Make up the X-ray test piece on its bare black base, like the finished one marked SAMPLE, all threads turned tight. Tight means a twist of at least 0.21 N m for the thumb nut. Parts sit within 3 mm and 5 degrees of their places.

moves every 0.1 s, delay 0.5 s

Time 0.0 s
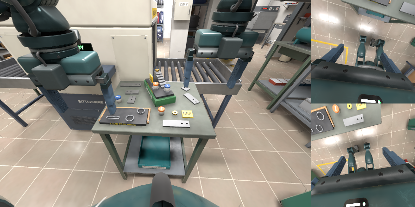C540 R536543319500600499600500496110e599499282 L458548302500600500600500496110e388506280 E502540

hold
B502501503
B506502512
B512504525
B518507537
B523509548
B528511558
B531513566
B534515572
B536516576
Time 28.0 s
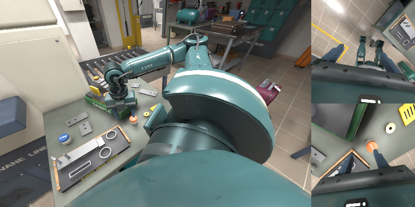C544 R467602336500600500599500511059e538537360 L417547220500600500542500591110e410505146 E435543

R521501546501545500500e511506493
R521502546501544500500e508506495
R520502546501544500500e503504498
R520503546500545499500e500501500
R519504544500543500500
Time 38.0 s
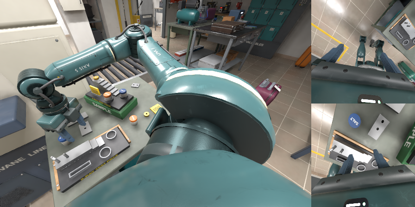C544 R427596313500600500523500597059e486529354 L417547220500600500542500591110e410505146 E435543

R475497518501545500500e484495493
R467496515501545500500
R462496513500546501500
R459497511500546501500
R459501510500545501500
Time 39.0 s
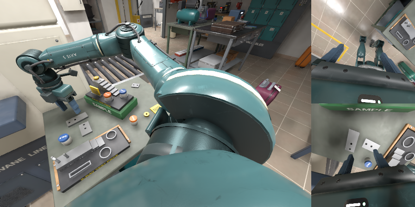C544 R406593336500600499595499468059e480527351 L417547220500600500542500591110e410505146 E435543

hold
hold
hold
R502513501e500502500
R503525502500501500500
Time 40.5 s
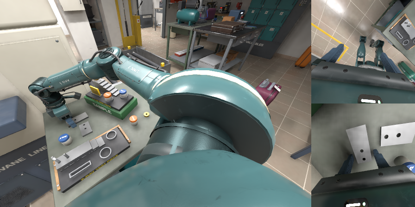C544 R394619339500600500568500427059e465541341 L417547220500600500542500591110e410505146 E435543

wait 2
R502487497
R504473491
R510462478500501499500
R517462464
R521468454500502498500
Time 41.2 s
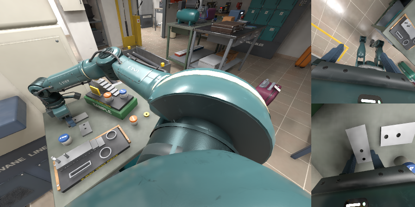C544 R394619339500600500568500427043e465541341 L417547220500600500542500591110e410505146 E435543

R523475449499502498500
R524479446499502498500
R524481445499502498500e498481494
R524484445500502498500
R524488447500502497500
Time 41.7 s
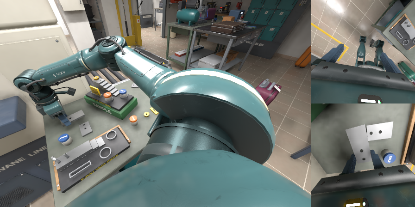C544 R398606330501600501568500426043e469533344 L417547220500600500542500591110e410505146 E435543

R519496458499502498500
R513504471
R507506485
R503503494500500499500
hold
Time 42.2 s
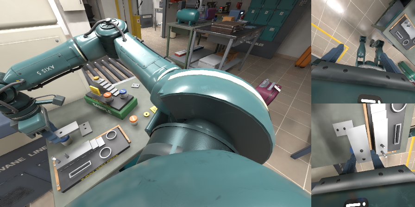C544 R411595303504600500565498424043e470523343 L417547220500600500542500591110e410505146 E435543

hold
R500502501
R501505501500501500500
R501508500
R500508500
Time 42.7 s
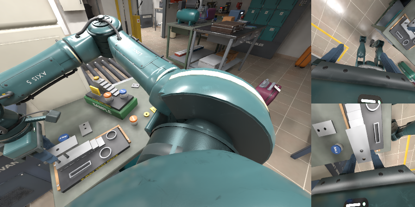C544 R417595289506600500563496423043e467522339 L417547220500600500542500591110e410505146 E435543

R499505500
hold
hold
R500500500
R500501500
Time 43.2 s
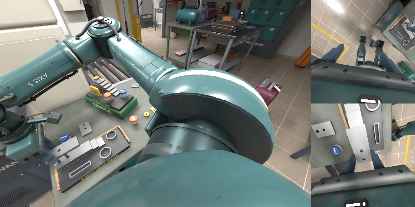C544 R417597289506600500563496422043e466523340 L417547220500600500542500591110e410505146 E435543

R499508500
R499515500500500501500
R499518500500500502500
R500516500500500504500
R500514500500500504500
R500511500501500503500
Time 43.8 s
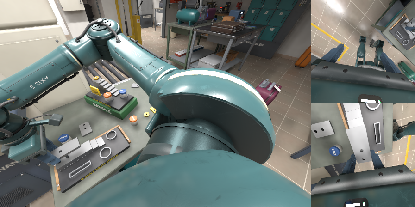C544 R417599290506600500563496422043e466524339 L417547220500600500542500591110e410505146 E435543

R501506500501500502500
hold
hold
hold
R500500500499500500513
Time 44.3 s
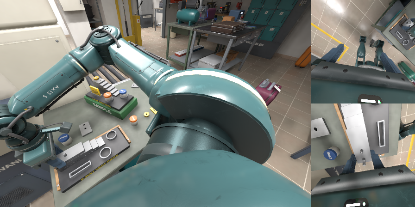C544 R417607290501600500563499422043e466527340 L417547220500600500542500591110e410505146 E435543

hold
hold
hold
hold
hold
R500486501500501500500
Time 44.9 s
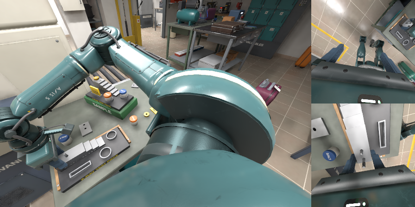C544 R418608290500600500563500422049e466528341 L417547220500600500542500591110e410505146 E435543

R499471504500504500504
R498462514500515500500e513478505
R498464525500526500500
R498480533500535500500
R497498537500539500500
R497511539500541500500
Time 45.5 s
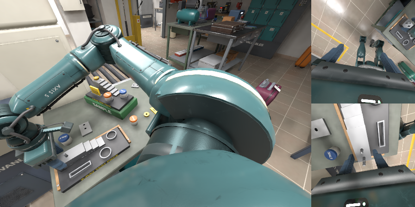C544 R417604290500600500562500422056e467527341 L417547220500600500542500591110e411505146 E435543

R497514539500541500500
R497515539500541500500
R497516538500541501500e509504507
R496517538501541501500
R497517537501539500500
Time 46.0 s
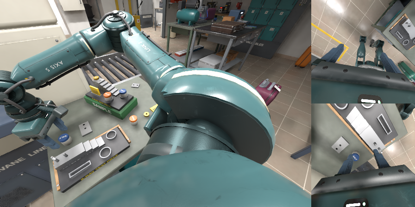C544 R416594305500600500511500401060e475520346 L417547220500600500542500591110e410505146 E435543

R498519530500531500500
R499519520500522501500
R499512510500511501500
hold
hold
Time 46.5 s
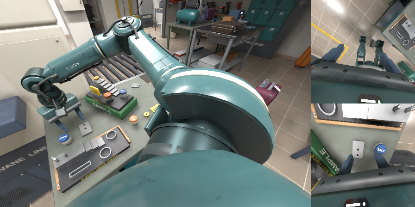C544 R414602325500600500440500420060e480524350 L417547220500600500542500591110e410505146 E435543

hold
hold
R499511499500501500500
R499522498
R499526499
R500521500
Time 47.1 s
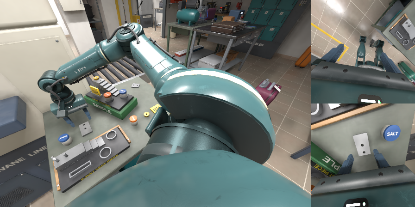C544 R414609332500600500421500439060e481528352 L417547220500600500542500591110e410505146 E435543

R500512500501500500500
R500504500
hold
R500500500500500500474
R500500500
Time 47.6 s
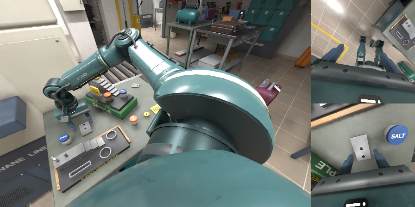C544 R413617332500600500420500440060e479531351 L417547220500600500542500591110e410505146 E435543

hold
hold
hold
hold
hold
